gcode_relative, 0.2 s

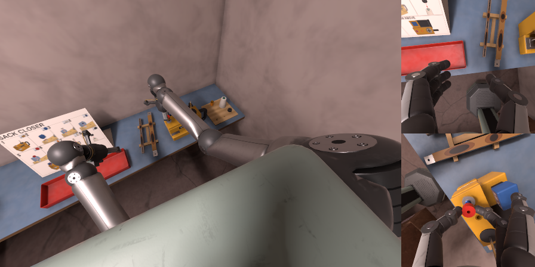R 653 -56 219, 0 1 -100, 95 -30 0, 20, tips 0 -19 145, 23 85 142, 0 19 147, -23 89 140. L 525 264 252, 40 -4 -92, -9 -100 1, 68, tips 0 44 145, 23 -42 147, 0 -42 147, -23 -42 147. Base. Camera 119 -27 842, 47 -22 -85, -41 -91 0

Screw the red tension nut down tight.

T1 G91 G1 X1.1 Y-0.1 Z-0.2 A0.1 B0.0 C-19.8 S5.7
T1 M100 (index) 0.0 -1.5 0.9
T2 G91 G1 X0.0 Y0.0 Z0.0 A0.0 B0.0 C0.0 S68.8
